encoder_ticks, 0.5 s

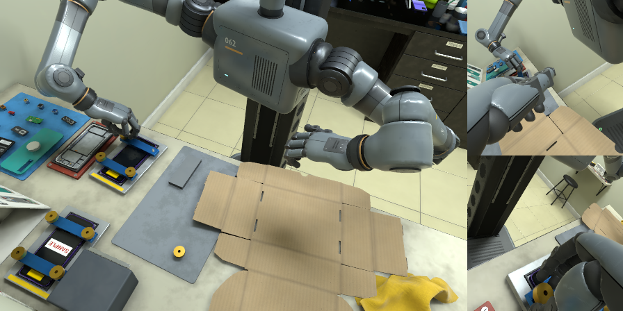R joints 91 88 -109 102 -39 75 66, 424 -237 872, -1 1 -100, -57 82 1, 28, tips 16 25 123, 26 69 124, 6 69 124, -13 41 63. L joints -12 67 45 134 137 -103 -30, 297 287 1003, -20 -11 -97, -12 99 -9, 0, tips 67 -95 79, 27 -81 105, 6 -85 111, -16 -79 106. Torso joints 546. Camera 755 349 1516, -55 -33 -77, -57 82 5
3080,3046,803,3205,1606,2897,2800,28,16,25,123,26,69,124,6,69,124,-13,41,63,1910,2815,2564,3570,3601,872,1707,0,67,-95,79,27,-81,105,6,-85,111,-16,-79,106,546

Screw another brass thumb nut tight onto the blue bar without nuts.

3135,2844,829,3130,1378,3191,2303,28,16,25,123,25,69,124,6,69,124,-13,41,66,1910,2816,2565,3570,3603,872,1708,0,67,-95,79,28,-81,105,6,-85,111,-16,-79,105,545
